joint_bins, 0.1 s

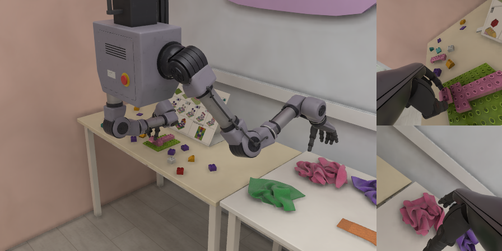R joints 23 23 87 24 -73 -1, 592 -425 195, 0 0 -100, 100 0 0, 96, tips 15 -12 123, 26 105 124, 5 106 125, -16 106 122, -40 102 103. L joints -9 -5 95 -42 -93 102, 316 351 38, 0 1 -100, 21 -98 -1, 15, tips 15 -25 124, 22 -64 125, 5 -45 63, -12 -43 56, -28 -40 51. Torso joints 528. Base. Camera -765 -1086 910, 62 67 -41, 73 -68 1

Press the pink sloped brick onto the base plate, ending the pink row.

128 128 128 128 128 128 255 128 128 128 128 128 128 128 128 128 128 128 128 128 128 128 128 128 128 128 128 128 0 128 128 128 128 128 128 128 128 128 128 128 128 128 128 128 128 128 128 128
